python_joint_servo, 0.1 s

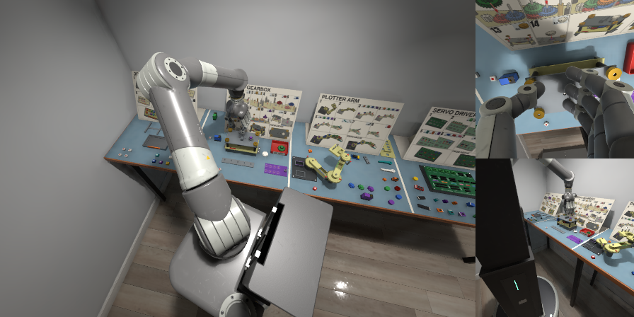R joints 32 55 -51 92 28 67 60, 284 -551 140, -3 -1 -100, -100 -6 4, 31, tips 0 -28 176, 30 25 178, 0 26 178, -30 26 178. Torso joints 866. Base. Head -64 56. Camera -29 92 873, 25 -50 -83, -90 -44 0
arm.servo_j([0.564, 0.956, -0.897, 1.614, 0.497, 1.168, 1.040])
arm.gripper.move(0.031)
arm.move_thumb(0.000, -0.028, 0.176)
arm.move_index(0.030, 0.025, 0.178)
arm.move_middle(0.000, 0.026, 0.178)
arm.move_ring(-0.030, 0.026, 0.178)
torso.move(0.866)
base.move(0.000, 0.000, 0.000)
head.move(-1.118, 0.976)

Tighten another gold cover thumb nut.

arm.servo_j([0.656, 0.881, -0.785, 1.643, 0.422, 1.071, 0.648])
arm.move_index(0.030, 0.026, 0.178)
arm.move_ring(-0.030, 0.025, 0.178)
